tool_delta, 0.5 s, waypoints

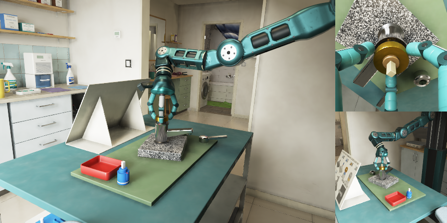R -14 227 888, 0 100 0, 4 0 100, 51, tips 0 -35 153, 29 17 153, -29 17 152. Camera 371, 1 22 97, 100 -4 0

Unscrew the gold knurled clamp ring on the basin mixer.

R500500500500500527506t500499500i503502500m497501500
